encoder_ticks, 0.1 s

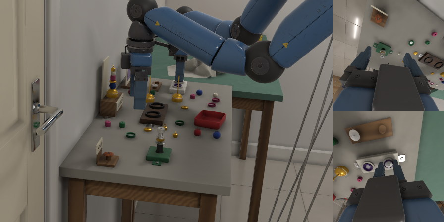R joints 63 28 66 0 -94 -48, 318 -682 41, 0 0 -100, -26 -97 0, 28. L joints -30 33 78 0 -111 30, 547 -54 155, 0 0 -100, 0 -100 0, 94. Torso joints 735. Base. Camera 708 1283 581, -17 -93 -32, -99 15 7
2765,2369,2800,2051,974,1501,28,1707,2428,2936,2048,780,2389,94,735,0,0,2048

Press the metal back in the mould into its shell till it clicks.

2765,2368,2830,2051,946,1501,0,1707,2428,2936,2048,780,2389,94,735,0,0,2048
